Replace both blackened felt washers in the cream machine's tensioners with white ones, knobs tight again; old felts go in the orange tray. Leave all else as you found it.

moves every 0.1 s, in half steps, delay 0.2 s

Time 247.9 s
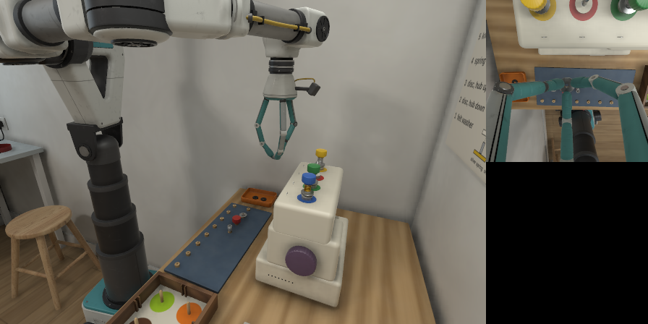C522 R521558412500600501419500441012t500489698i511507700m489506700e461483346

R593470445
R590490456
R566514471t500510497i484491494m515492494
R538528486t500511496i483490493m516491493
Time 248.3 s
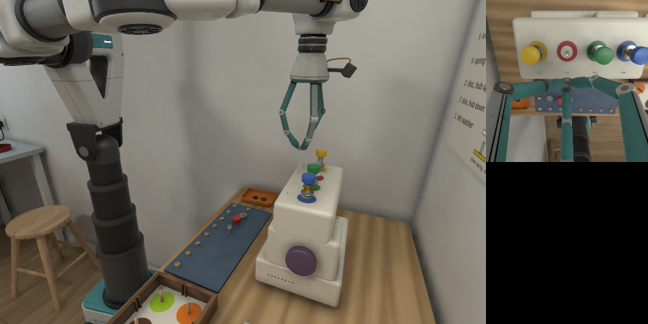C522 R537547399499600501419500441012t500489698i511507700m489506700e462478348

R513528495t500510497i485491494m515492494
R503518501t500509497m514492494
R498508501
hold
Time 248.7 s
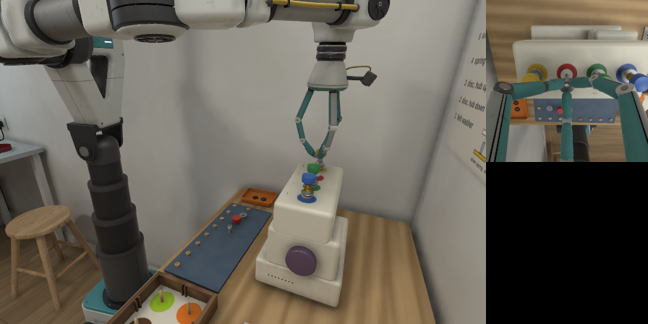C522 R544551396499600501419500441012t500489698i511507700m489506700e465481353

hold
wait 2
R499500503
R497504503
R497508503
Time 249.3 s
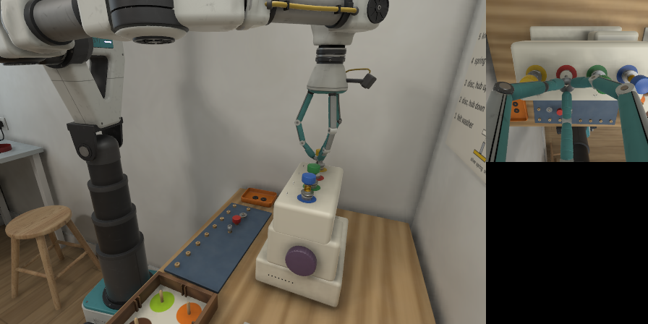C522 R544552396500600500419500441012t500489699i511506700m488506700e465481353

R497508503
R499506503
hold
hold
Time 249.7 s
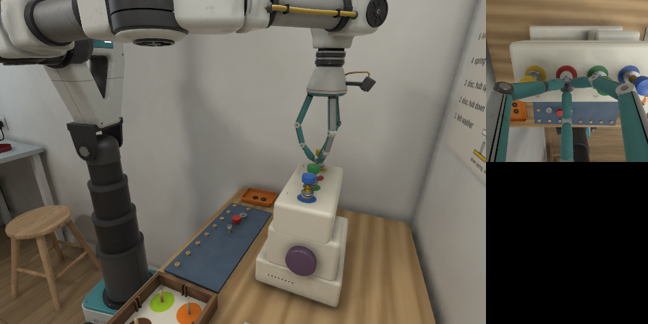C522 R544554396500600500419500441012t500489699i511506700m488506700e465482353

hold
R497504503
R497512503
R497522503
R499528503
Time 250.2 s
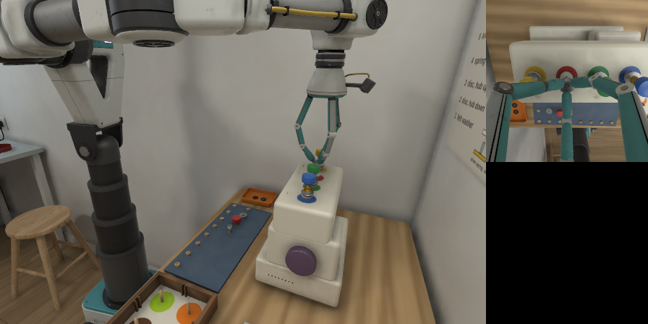C522 R544555396500600500419500441012t500489699i511506700m488506700e465482353

R499530503
R499528503i486492494
R497516503t500505498i490494496m509495496
Rt500498500i499499498m501500498
